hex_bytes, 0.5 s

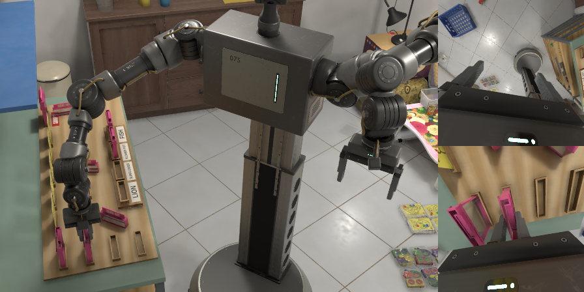R -405 1345 1202, 0 100 0, 96 0 26, 20. L 364 867 948, 0 100 0, -87 0 49, 110. Base. Camera 1439, 1 62 78, 100 -2 0

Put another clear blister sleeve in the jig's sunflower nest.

8278886AB800800800FFF800800800800800800000800800800
